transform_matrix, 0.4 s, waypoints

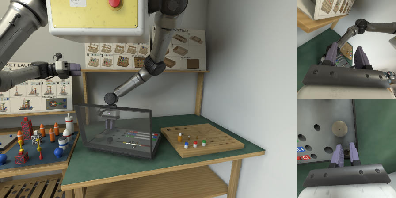R 280 92 51, -17 3 -99, 18 98 0, 19. L 255 250 391, 47 -88 0, -76 -41 50, 47. Base. Camera -562 -199 422, 97 7 -22, 7 -100 2
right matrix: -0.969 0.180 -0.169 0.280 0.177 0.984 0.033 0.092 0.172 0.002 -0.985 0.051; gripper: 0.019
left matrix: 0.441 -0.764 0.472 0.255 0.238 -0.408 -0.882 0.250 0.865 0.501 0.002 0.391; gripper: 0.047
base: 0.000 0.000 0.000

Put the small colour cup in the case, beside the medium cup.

right matrix: -0.969 0.181 -0.169 0.280 0.178 0.983 0.033 0.092 0.172 0.002 -0.985 0.046; gripper: 0.034
left matrix: 0.441 -0.763 0.472 0.255 0.238 -0.408 -0.882 0.250 0.865 0.501 0.002 0.391
